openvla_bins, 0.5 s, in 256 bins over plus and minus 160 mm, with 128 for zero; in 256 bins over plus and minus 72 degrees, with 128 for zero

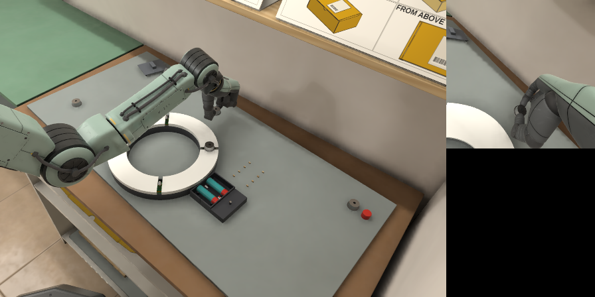R -18 -106 1044, -4 69 72, 51 -61 61, 10, tips 22 36 128, 24 75 131, 8 54 76, -13 52 68. Base. Camera 1510, 5 -69 -72

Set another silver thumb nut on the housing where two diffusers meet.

76 126 126 130 94 92 0 128 128 128 128 128 128 128 128 128 128 128 128 128 128 128
